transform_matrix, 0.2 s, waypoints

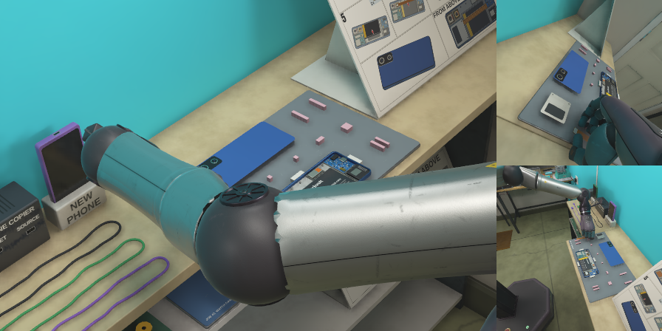R 644 90 7, 0 -1 -100, 0 -100 1, 4, tips 18 33 106, 18 61 108, 6 43 74, -10 40 66, -22 39 60. Camera -85 541 834, 61 -46 -64, -64 -76 -6
matrix: 1.000 -0.003 0.001 0.644 -0.003 -1.000 -0.006 0.090 0.001 0.006 -1.000 0.007; gripper: 0.004; thumb: 0.018 0.033 0.106; index: 0.018 0.061 0.108; middle: 0.006 0.043 0.074; ring: -0.010 0.040 0.066; little: -0.022 0.039 0.060

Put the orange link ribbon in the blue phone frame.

matrix: 1.000 -0.010 0.001 0.643 -0.010 -1.000 -0.006 0.089 0.001 0.006 -1.000 0.003; thumb: 0.017 0.033 0.106; index: 0.018 0.062 0.107; middle: 0.007 0.043 0.074; little: -0.021 0.039 0.060
